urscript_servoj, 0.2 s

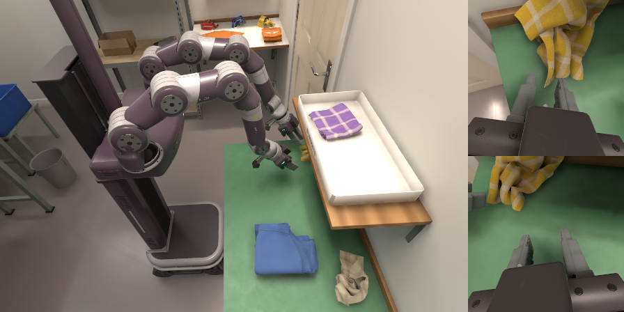R joints -15 58 21 91 -7 -30 2, 566 -45 852, 61 22 -76, 34 -94 0, 41. L joints -2 71 14 73 -45 -20 24, 635 119 817, 57 -26 -78, -42 -91 -1, 29. Torso joints 776. Base. Camera 375 -733 1653, -4 68 -73, 100 -2 -7
servoj([-0.2537, 1.0036, 0.3642, 1.5918, -0.1160, -0.5268, 0.0308]) # right
rq_move(143) # right
servoj([-0.0292, 1.2403, 0.2403, 1.2755, -0.7777, -0.3467, 0.4195]) # left
rq_move(175) # left
set_torso([0.776])
set_base([0.000, 0.000, 0.0000])

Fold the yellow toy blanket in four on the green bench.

servoj([-0.2536, 1.0042, 0.3639, 1.5909, -0.1163, -0.5260, 0.0310]) # right
servoj([-0.0337, 1.3061, 0.2075, 1.2213, -0.8136, -0.3304, 0.4619]) # left
set_base([0.000, 0.000, 0.0001])
